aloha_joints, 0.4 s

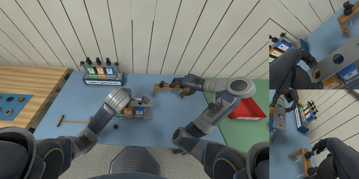R joints 11 28 22 114 48 -115 -62, 450 -232 228, 33 11 -94, 51 82 27, 70, tips 15 4 125, 24 89 125, 6 89 125, -10 40 66, -21 39 59. L joints 10 22 -52 124 -8 -109 38, 393 58 163, 0 1 -100, -100 0 0, 42, tips 15 -17 124, 23 -74 125, 7 -74 125, -10 -43 57, -22 -42 51. Torso joints 609. Base. Camera 107 3 662, 60 3 -80, 5 -100 0
[0.183, 0.379, -0.900, 2.160, -0.143, -1.910, 0.671, 0.44, 0.015, -0.017, 0.124, 0.023, -0.074, 0.125, 0.007, -0.074, 0.125, -0.010, -0.043, 0.057, -0.022, -0.042, 0.051, 0.196, 0.491, 0.385, 1.988, 0.835, -2.011, -1.077, 0.73, 0.015, 0.004, 0.125, 0.024, 0.089, 0.125, 0.006, 0.089, 0.125, -0.010, 0.040, 0.066, -0.021, 0.039, 0.059, 0.609, 0.000, 0.000, 0.000]

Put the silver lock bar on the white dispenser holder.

[0.191, 0.375, -0.897, 2.165, -0.138, -1.908, 0.663, 0.28, 0.018, -0.050, 0.115, 0.022, -0.058, 0.121, 0.006, -0.059, 0.120, -0.011, -0.042, 0.057, -0.022, -0.042, 0.051, 0.196, 0.491, 0.385, 1.988, 0.835, -2.011, -1.078, 0.73, 0.015, 0.004, 0.125, 0.024, 0.089, 0.125, 0.006, 0.090, 0.125, -0.010, 0.040, 0.066, -0.021, 0.039, 0.059, 0.609, 0.000, 0.000, 0.000]
